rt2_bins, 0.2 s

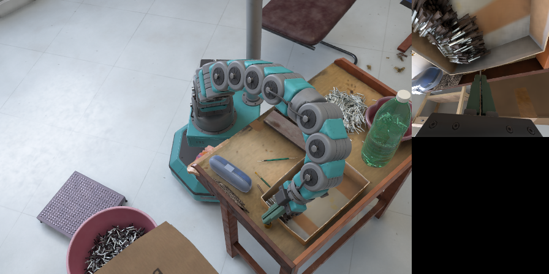R 569 215 52, 15 -53 -84, 96 27 0, 2. Camera 1042 189 1134, -56 -13 -82, -11 99 -9

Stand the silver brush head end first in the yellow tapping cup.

0 128 128 128 128 128 128 184
